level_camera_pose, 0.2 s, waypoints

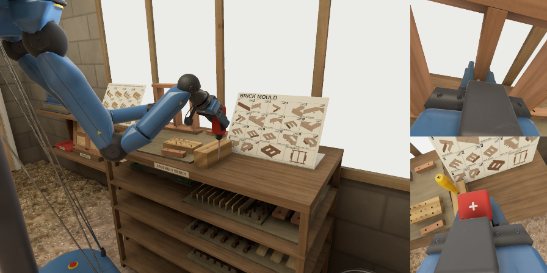R 51 255 994, 48 71 51, 73 0 -69, 46. L -173 281 1581, 56 0 83, 83 0 -56, 22. Base. Camera 455, -1 30 95, 100 3 0
R513564498548571551573500431046 L457570645556500583583500444022 B500500500

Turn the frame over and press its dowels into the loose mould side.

R512563498548571551573500431037 L457570645556500583583500444000
